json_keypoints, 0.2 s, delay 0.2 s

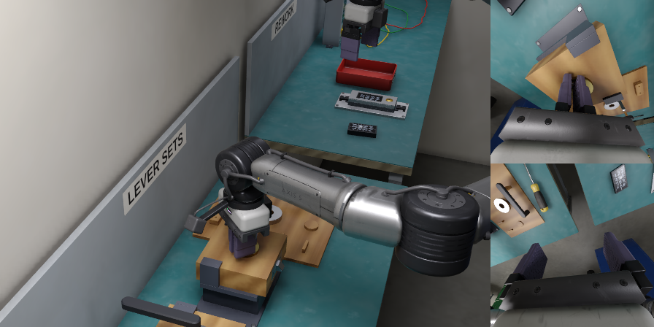R 517 37 313, 0 0 -100, 0 -100 0, 94. L 474 567 120, 0 0 -100, 87 -49 0, 8. Camera -11 1336 861, 45 -72 -53, -84 -55 3
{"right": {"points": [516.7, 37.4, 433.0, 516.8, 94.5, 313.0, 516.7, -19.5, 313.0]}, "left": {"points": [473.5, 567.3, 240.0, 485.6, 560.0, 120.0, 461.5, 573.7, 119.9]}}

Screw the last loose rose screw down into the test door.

{"right": {"points": [516.3, 37.6, 433.4, 516.4, 94.6, 313.4, 516.4, -19.4, 313.4]}, "left": {"points": [473.1, 567.6, 240.0, 474.3, 557.7, 120.0, 471.7, 577.6, 120.0]}}
